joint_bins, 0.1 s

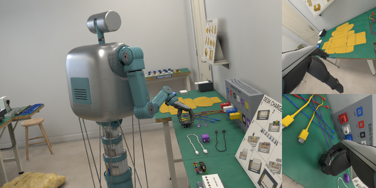R joints -1 7 -15 109 -39 -103 48, 330 -318 822, -33 -27 -90, 65 -76 0, 32, tips 15 23 124, 24 69 126, 7 70 125. L joints 14 6 -19 143 -4 -115 18, 375 165 1015, 0 0 -100, -100 0 0, 96, tips 15 12 123, 21 -106 124, 4 -106 125. Torso joints 378. Base. Camera -1151 -1555 1424, 67 72 -20, 70 -69 -15

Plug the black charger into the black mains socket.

128 131 129 138 130 124 120 42 128 128 128 128 128 128 128 128 128 128 128 128 128 128 128 128 255 128 128 128 128 128 128 128 128 128 128 128 128 128
